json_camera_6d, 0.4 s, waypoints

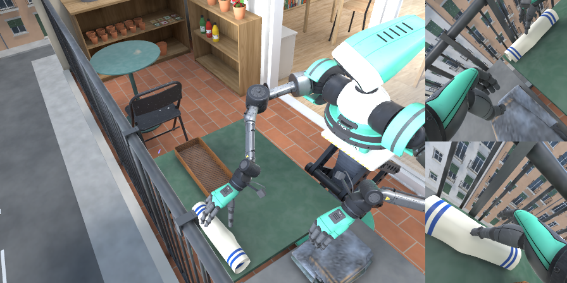R 29 285 1161, -13 81 57, -85 21 -49, 67, tips 64 34 118, 24 114 120, 6 119 123, -12 56 106, -33 62 100. L 352 307 1001, 0 75 66, 93 -23 27, 35, tips 15 -22 125, 21 -71 125, 4 -72 126, -12 -72 122, -27 -74 109. Base. Camera 1093, -8 -73 -68
{"right": {"position": [0.029, 0.285, 1.161], "rotation": [0.518, 0.544, -0.660, -0.846, 0.212, -0.489], "gripper": 0.067, "thumb": [0.064, 0.034, 0.118], "index": [0.024, 0.114, 0.120], "middle": [0.006, 0.119, 0.123], "ring": [-0.012, 0.056, 0.106], "little": [-0.033, 0.062, 0.100]}, "left": {"position": [0.352, 0.307, 1.001], "rotation": [-0.355, -0.617, 0.703, 0.935, -0.232, 0.269], "gripper": 0.035, "thumb": [0.015, -0.022, 0.125], "index": [0.021, -0.071, 0.125], "middle": [0.004, -0.072, 0.126], "ring": [-0.012, -0.072, 0.122], "little": [-0.027, -0.074, 0.109]}, "base": [0.000, 0.000, 0.000]}

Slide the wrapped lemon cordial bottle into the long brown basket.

{"right": {"position": [0.029, 0.285, 1.161], "rotation": [0.518, 0.544, -0.660, -0.846, 0.212, -0.489], "gripper": 0.096, "thumb": [0.016, -0.012, 0.123], "index": [0.023, 0.105, 0.124], "middle": [0.006, 0.107, 0.125], "ring": [-0.010, 0.040, 0.066], "little": [-0.020, 0.039, 0.060]}, "left": {"position": [0.352, 0.307, 1.001], "rotation": [-0.355, -0.616, 0.703, 0.935, -0.232, 0.269], "gripper": 0.035, "thumb": [0.015, -0.022, 0.124], "index": [0.021, -0.071, 0.125], "middle": [0.004, -0.072, 0.126], "ring": [-0.012, -0.072, 0.122], "little": [-0.028, -0.074, 0.109]}, "base": [0.000, 0.000, 0.000]}
